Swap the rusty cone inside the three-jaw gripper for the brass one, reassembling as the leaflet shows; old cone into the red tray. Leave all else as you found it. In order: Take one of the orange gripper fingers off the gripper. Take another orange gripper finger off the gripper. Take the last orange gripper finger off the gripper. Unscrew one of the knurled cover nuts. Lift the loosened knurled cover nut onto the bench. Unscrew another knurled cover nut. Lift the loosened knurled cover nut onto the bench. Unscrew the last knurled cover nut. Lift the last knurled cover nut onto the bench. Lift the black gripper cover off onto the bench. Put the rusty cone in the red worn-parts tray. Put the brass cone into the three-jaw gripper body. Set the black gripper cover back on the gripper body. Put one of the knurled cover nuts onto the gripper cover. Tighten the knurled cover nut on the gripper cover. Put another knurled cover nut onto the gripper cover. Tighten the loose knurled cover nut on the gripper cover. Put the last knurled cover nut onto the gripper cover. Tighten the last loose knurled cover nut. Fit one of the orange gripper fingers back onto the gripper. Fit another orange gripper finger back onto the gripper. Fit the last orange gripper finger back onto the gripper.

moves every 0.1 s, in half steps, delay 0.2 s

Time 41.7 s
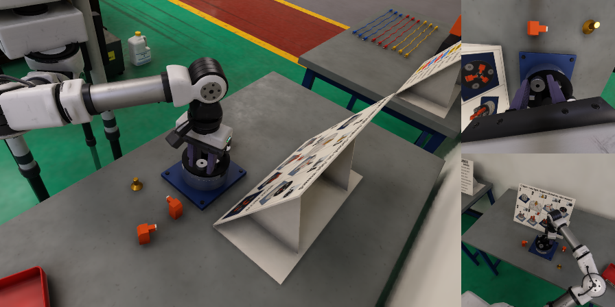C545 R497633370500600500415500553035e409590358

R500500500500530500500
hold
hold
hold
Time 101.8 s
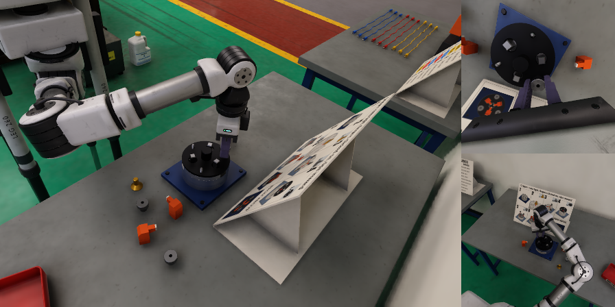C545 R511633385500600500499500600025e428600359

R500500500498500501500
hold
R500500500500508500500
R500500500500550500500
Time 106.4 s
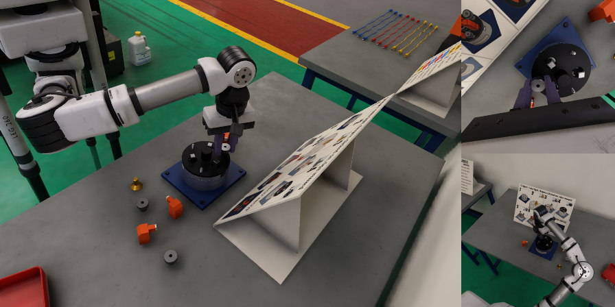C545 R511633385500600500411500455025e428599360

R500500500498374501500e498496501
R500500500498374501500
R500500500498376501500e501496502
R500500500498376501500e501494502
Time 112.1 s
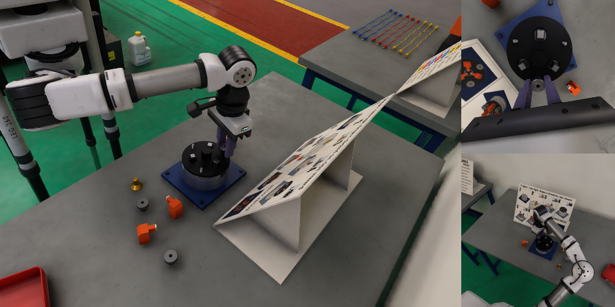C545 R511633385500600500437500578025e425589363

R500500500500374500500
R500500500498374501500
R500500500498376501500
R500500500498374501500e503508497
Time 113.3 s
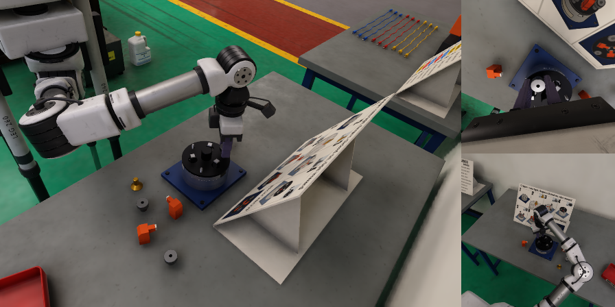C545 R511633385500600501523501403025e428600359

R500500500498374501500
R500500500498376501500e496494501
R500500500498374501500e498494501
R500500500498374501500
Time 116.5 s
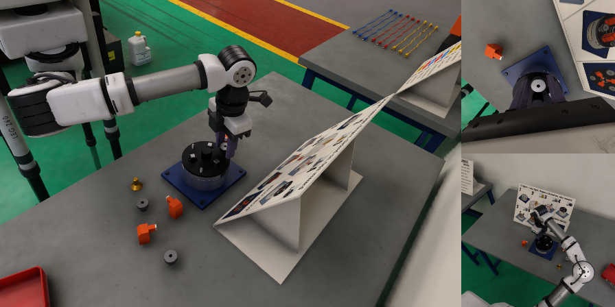C545 R511633385500600500554500416035e425591362

R500500500500624500500e498498501
R500500500500626500500e500500500
R500500500500626500500e499504498
R500500500500626500500e498498501
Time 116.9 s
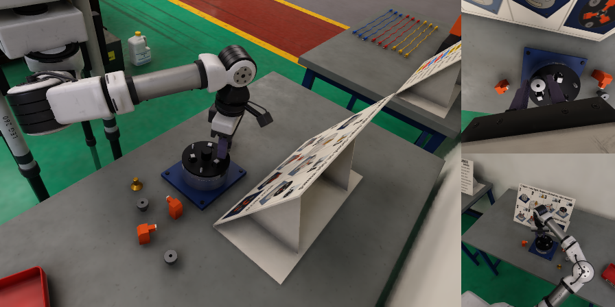C545 R511633385500600500458500409035e425590362

R500500500500626500500e499504498
R500500500500626500500e500500500
R500500500501624498500e499504498
R500500500500624500500
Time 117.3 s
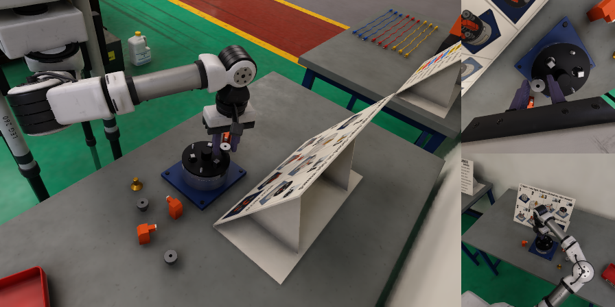C545 R511633385500600500403500477035e425590362

R500500500500626500500
R501500502500618500479e492468515
R500500500500576500500
R499500498502530499500
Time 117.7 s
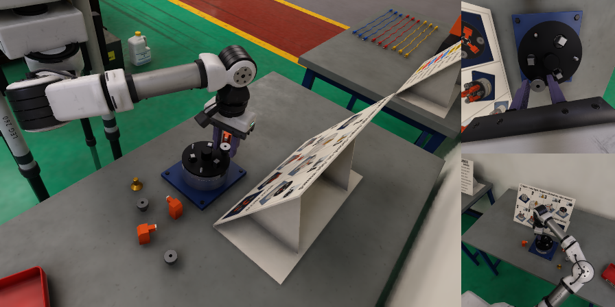C545 R511633385500600500421500561035e424588363

hold
hold
hold
hold
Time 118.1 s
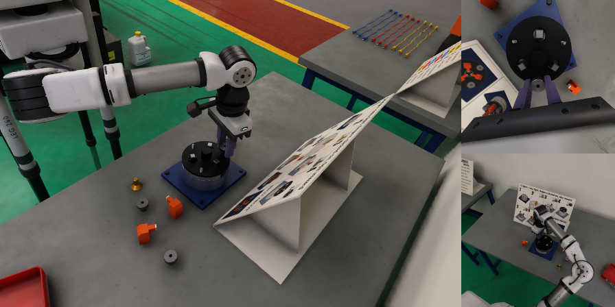C545 R511633385500600500446500584026e423585364

hold
R500500500498450501500
R500500500498402501500
R500500500500378500500
R500500500500376500500
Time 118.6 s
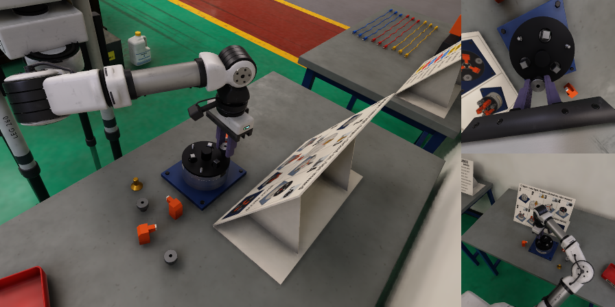C545 R511633385500600500428500570025e424586364

R500498500500374500500
R500498500498374501500e513538488
R500498500500376500500
R500498500500376500500
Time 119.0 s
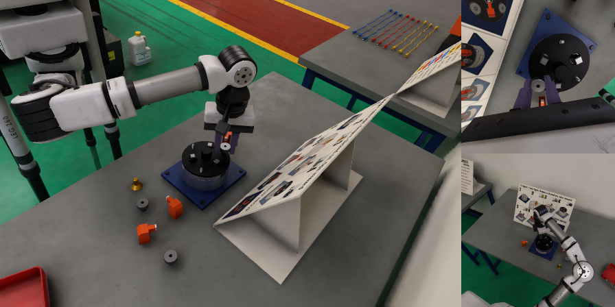C545 R511633385500600500400500500025e426593361

R500498500500376500500e505516496
R500498500500374500500e500502500
R500498500500374500500
R500498500500374500500e498496501
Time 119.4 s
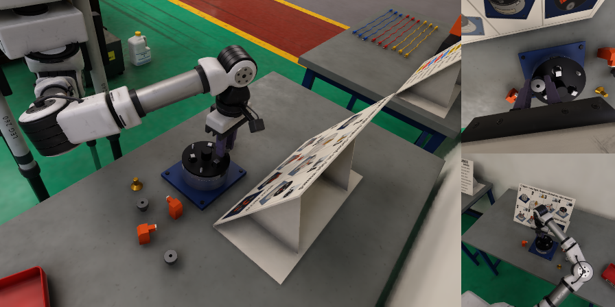C545 R511633385500600500437500422025e428599360

R500498500500376500500
R500498500498376501500e500500500
R500498500498374501500e496492501
R500498500500374500500
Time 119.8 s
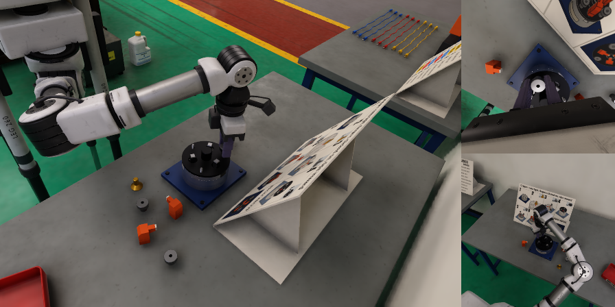C545 R511633385500600500522501402025e428600360

R500498500500376500500e498496501
R500498500500376500500e498498501
R500498500498374499500
R500498500498374501500e498498501
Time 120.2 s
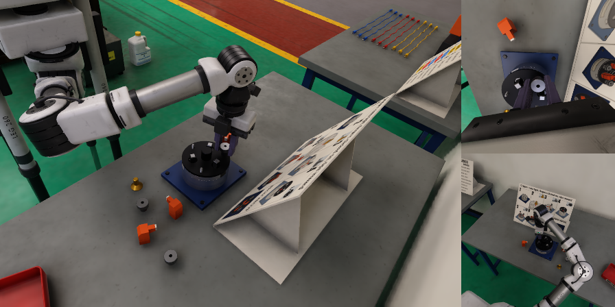C545 R511633385500600500594500465025e428600360

R500498500500374500500
R500498500500376500500e496492501
R500498500500376500500e496492501
R500498500500376500500
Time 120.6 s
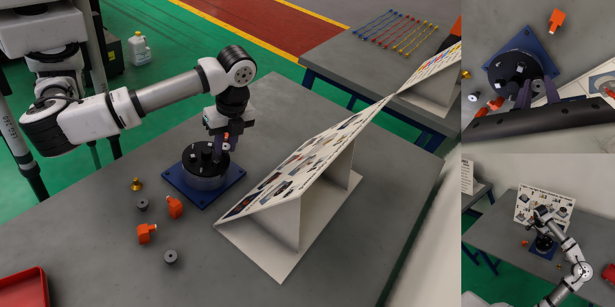C545 R511633385500600500585500552025e428600359

R500498500498374501500
R500498500498382501515
R500498500498424501510
R500498500500470500500
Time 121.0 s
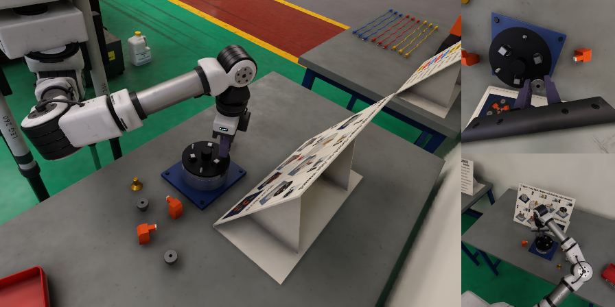C545 R511633385500600500514500599025e429601359

hold
hold
hold
R500502500500508500500
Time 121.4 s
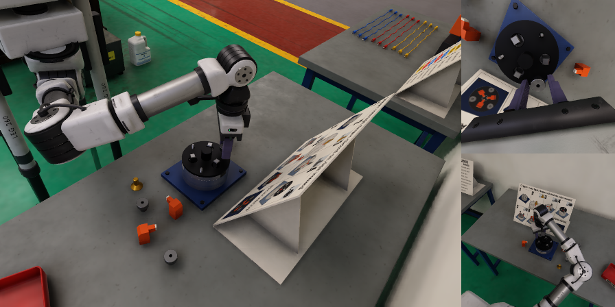C545 R511632385500600501491500600035e430603359

R500502500500546500500
R500500500500588500500
R500500500500610500500
R500500500500614500500
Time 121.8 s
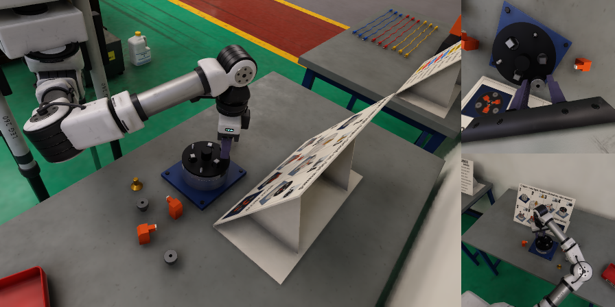C545 R511633385500600500512500599035e429603359

R500500500500614500500
R500500500502614499500
R500500500501614498500e486466508
R500500500501616498500
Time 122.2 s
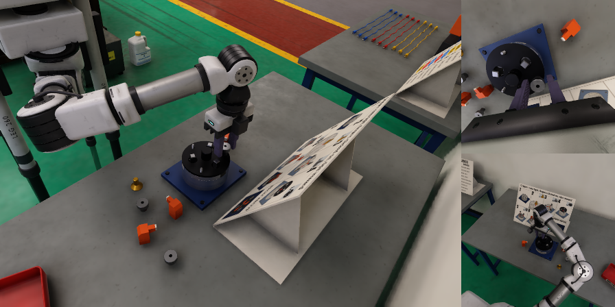C545 R511633385499600500580501560035e428597360

R498498501500616500500
R500500500500614500500e499492504
R500500500500614500500
R500500500502614499500e498502499
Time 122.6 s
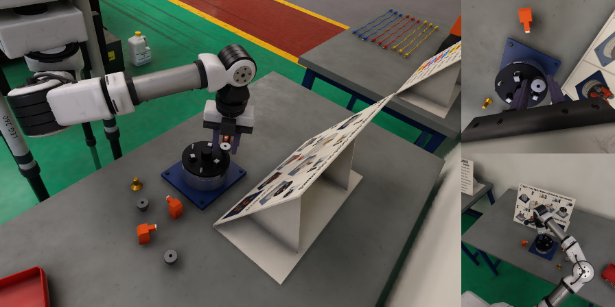C545 R511632385500600500598500481035e425591362

R500498500502616499500e499502498
R500500500500616500500e500500500
R500502500500614500500e500502500
R500500500499614498500
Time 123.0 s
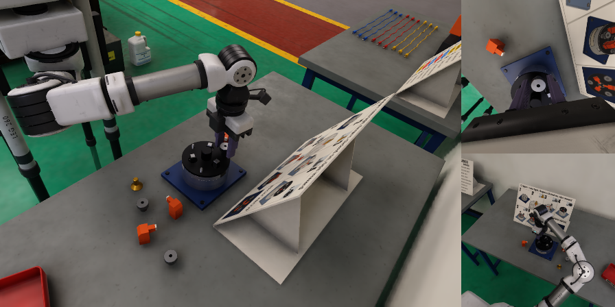C545 R511632385500600501553501415035e425591362

R500500500500614500500e499504498
R500498500500614500500
R501502502502614499500e501504498
R500500500500616500500e499502498
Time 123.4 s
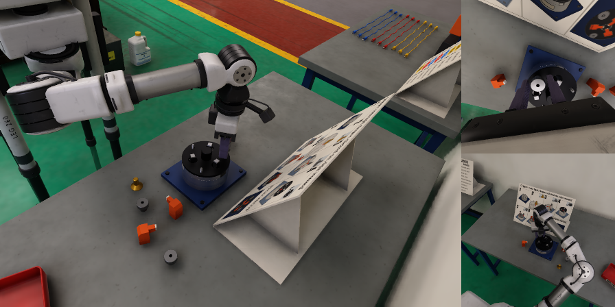C545 R511632385500600500475500403035e425590362

R500500500500616500500e503510497
R500500500500608500479e504506499
R500500500500568500500
R500500500500528500500
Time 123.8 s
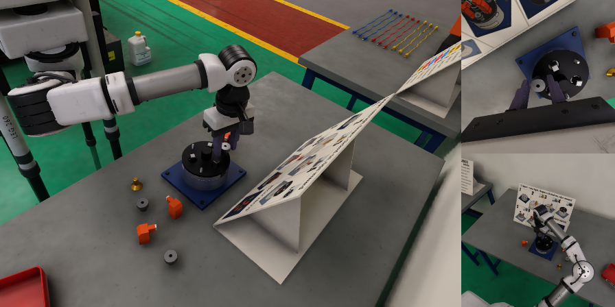C545 R511633385500600500412500452035e425591362

hold
hold
hold
hold
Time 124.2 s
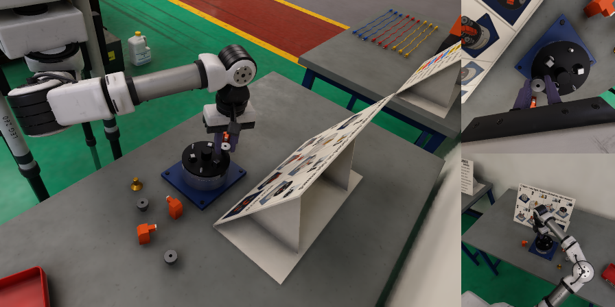C545 R511633385500600500404500472026e425591362

hold
R500500500500454500500
R500498500500408500500
R500498500500386500500
R500498500500386500500
R500498500500386500500
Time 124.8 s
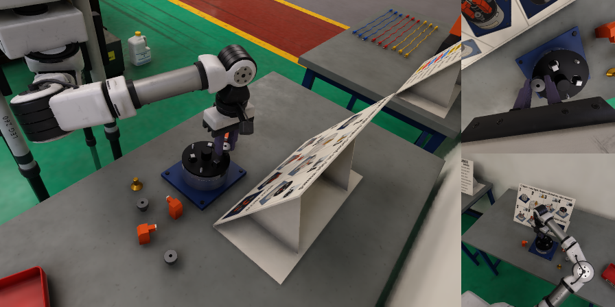C545 R511633385500600500423500436026e426593361

R500496500498386501500
R500496500498384501500e506512498
R500496500500384500500e502502499
R500496500500386500500
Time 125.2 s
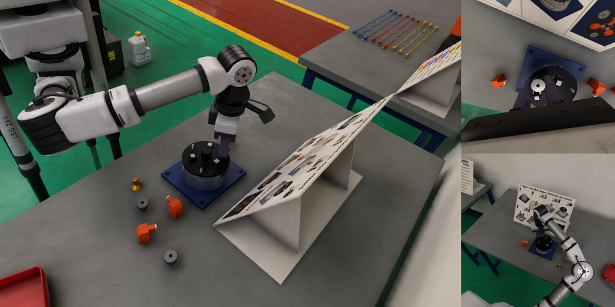C545 R511633385500600500494500400026e428599360

R500494500498386501500e499492502
R501494502500384500500
R501494502500384500500e502504499
R501494502500384500500e499492502
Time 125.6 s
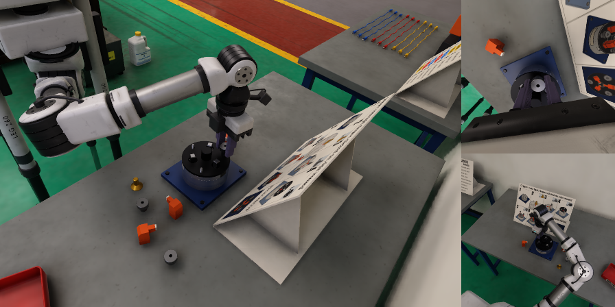C545 R511632385500600500569500428026e428600360

R501494502499386498500
R501492502500386500500e498500501
R501492502500384500500e497490503
R499492502500384500500e499492502
